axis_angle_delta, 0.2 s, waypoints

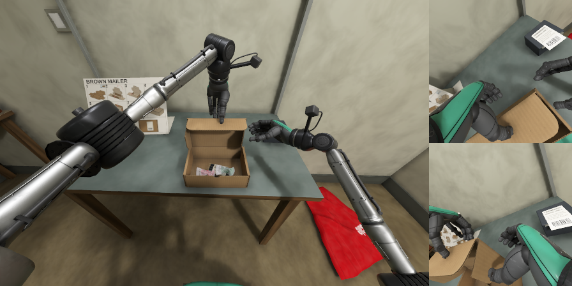R 585 -119 971, 10 93 -36, 99 -12 -4, 61, tips 15 8 124, 21 83 125, 4 84 125, -12 84 121, -28 87 109. L 604 -1 1021, -39 2 -92, -92 0 39, 66, tips 15 -6 124, 22 -87 125, 4 -88 126, -12 -88 122, -27 -88 110. Base. Camera 145 4 1299, 75 4 -66, 4 -100 -1

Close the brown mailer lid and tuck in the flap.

right position: 5.4 -2.5 -5.5; rotation: -0.36 -0.11 0.93 18.4; gripper: 5.9; thumb: 0.0 0.2 0.1; index: 0.0 0.0 0.0; middle: 0.0 0.0 0.0; ring: 0.0 0.1 0.0
left position: 0.2 0.0 -0.3; rotation: 0.24 -0.96 0.16 0.5; gripper: 5.0; thumb: 0.0 -0.7 0.0; index: 0.0 0.0 0.0; middle: 0.0 0.0 0.0; ring: 0.0 0.0 0.0; little: 0.0 -0.2 0.0
base: 0.0 0.0 0.0
